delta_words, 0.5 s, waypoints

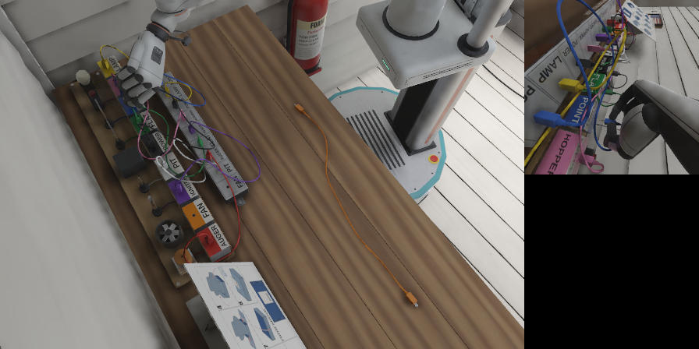R -402 1015 779, -79 55 -26, 29 -4 -96, 0, tips 22 52 154, 26 79 158, 9 64 87, -14 62 79, -32 60 71. Base. Camera 1119, 0 89 46, 100 0 0

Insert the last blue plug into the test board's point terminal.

R right 1 down 1 near 2t503512495i502486492m500500500r500500500l500500500 B500500500
